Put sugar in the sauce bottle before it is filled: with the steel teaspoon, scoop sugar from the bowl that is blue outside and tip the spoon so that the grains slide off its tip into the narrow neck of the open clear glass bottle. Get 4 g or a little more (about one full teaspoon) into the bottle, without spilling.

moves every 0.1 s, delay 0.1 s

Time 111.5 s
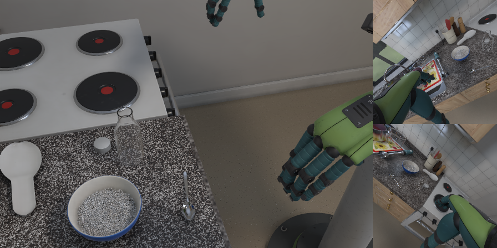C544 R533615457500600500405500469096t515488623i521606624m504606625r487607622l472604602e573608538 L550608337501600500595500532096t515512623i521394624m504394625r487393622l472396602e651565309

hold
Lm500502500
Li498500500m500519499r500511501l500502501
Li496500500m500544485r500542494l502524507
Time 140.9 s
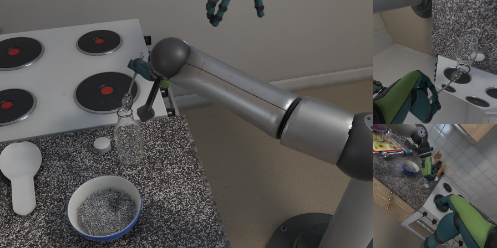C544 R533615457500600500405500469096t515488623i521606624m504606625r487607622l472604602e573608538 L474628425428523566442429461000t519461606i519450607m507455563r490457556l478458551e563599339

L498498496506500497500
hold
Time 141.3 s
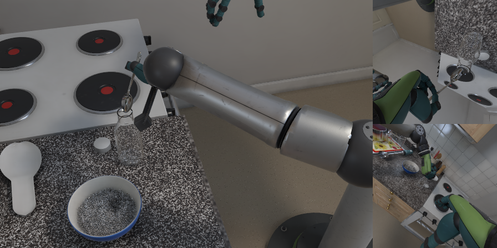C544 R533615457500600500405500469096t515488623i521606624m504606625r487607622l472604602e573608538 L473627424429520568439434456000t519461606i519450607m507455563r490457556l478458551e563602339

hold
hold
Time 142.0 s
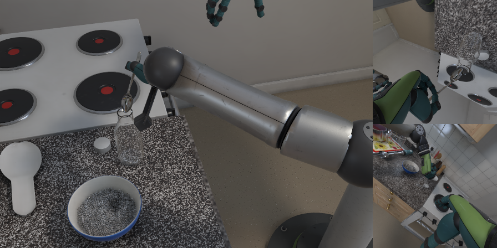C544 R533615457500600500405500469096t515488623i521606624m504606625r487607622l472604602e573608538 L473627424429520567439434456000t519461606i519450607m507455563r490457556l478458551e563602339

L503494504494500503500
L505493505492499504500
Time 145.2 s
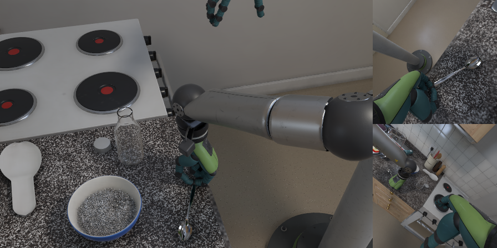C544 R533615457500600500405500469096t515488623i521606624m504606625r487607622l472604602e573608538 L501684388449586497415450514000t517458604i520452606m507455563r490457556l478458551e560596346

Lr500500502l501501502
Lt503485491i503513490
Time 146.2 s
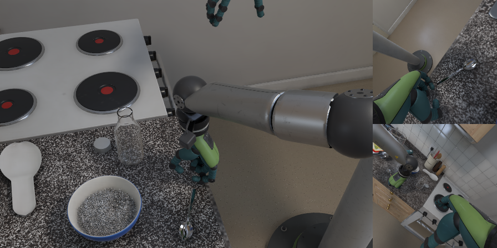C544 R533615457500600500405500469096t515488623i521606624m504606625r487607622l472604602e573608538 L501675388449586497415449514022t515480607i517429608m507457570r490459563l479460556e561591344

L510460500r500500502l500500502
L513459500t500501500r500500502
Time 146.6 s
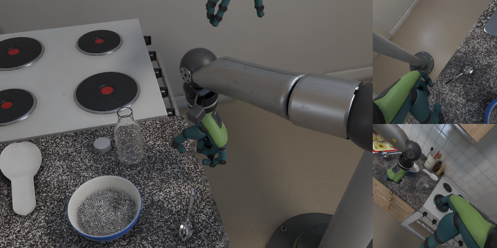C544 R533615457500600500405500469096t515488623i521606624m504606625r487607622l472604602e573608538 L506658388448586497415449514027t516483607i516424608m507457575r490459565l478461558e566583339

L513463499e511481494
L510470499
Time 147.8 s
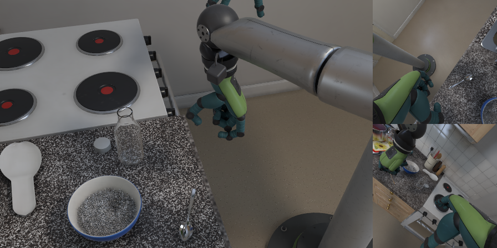C544 R533615457500600500405500469096t515488623i521606624m504606625r487607622l472604602e573608538 L512641388449586497415449513026t516482607i516425608m507457575r490460566l478460560e570576336

hold
hold
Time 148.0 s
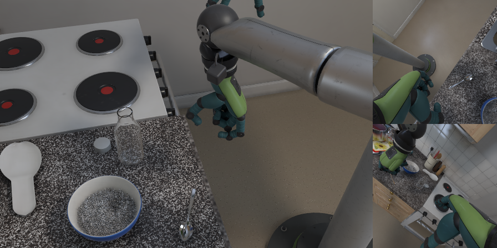C544 R533615457500600500405500469096t515488623i521606624m504606625r487607622l472604602e573608538 L512641388449586497415449513026t516482607i516425608m507457575r490460566l478460560e570576336

done
